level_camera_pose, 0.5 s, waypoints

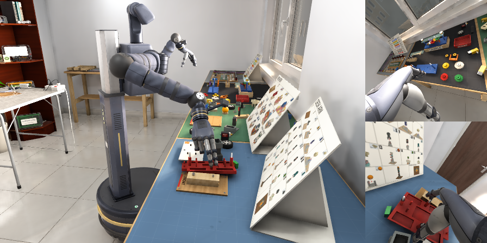R 102 410 788, 18 97 -15, -2 -15 -99, 96, tips 15 -11 123, 24 105 125, 6 105 125, -10 40 66, -21 39 60. L 47 219 1923, 0 100 0, -87 0 -50, 96, tips 15 12 123, 21 -106 124, 4 -106 125, -13 -107 122, -28 -104 102. Base. Camera 1216, 0 33 94, 100 0 0
R525602447518597485498485401096t500500500i500500500m500500500r500500500l500500500 L512555731500600500413500450096t500500500i500500500m500500500r500500500l500500500 B500500500

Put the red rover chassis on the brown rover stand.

R527609446518597484498485401096r500501499 B500500501
